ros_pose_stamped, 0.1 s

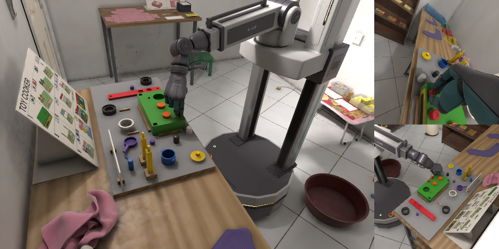R 616 72 923, 0 1 -100, 69 73 0, 9, tips 15 34 121, 23 60 122, 6 58 122, -8 28 65, -17 31 56. Base. Camera 1080 712 1473, -49 -62 -61, -81 59 4
pose: {position: {x: 0.6158, y: 0.0718, z: 0.9229}, orientation: {x: -0.370, y: -0.929, z: -0.003, w: 0.001}}
gripper: {position: 0.0095}
thumb: {thumb_x: 0.0151, thumb_y: 0.0344, thumb_z: 0.1214}
index: {index_x: 0.0235, index_y: 0.0597, index_z: 0.1222}
middle: {middle_x: 0.0060, middle_y: 0.0580, middle_z: 0.1222}
ring: {ring_x: -0.0080, ring_y: 0.0281, ring_z: 0.0647}
little: {little_x: -0.0170, little_y: 0.0312, little_z: 0.0564}
base: {forward: 0.0000, left: 0.0000, turn_left: 0.000}

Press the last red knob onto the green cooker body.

pose: {position: {x: 0.6158, y: 0.0716, z: 0.9233}, orientation: {x: -0.370, y: -0.929, z: -0.003, w: 0.001}}
gripper: {position: 0.0000}
thumb: {thumb_x: 0.0171, thumb_y: 0.0503, thumb_z: 0.1154}
index: {index_x: 0.0217, index_y: 0.0500, index_z: 0.1193}
middle: {middle_x: 0.0058, middle_y: 0.0514, middle_z: 0.1192}
ring: {ring_x: -0.0082, ring_y: 0.0281, ring_z: 0.0634}
little: {little_x: -0.0164, little_y: 0.0312, little_z: 0.0576}
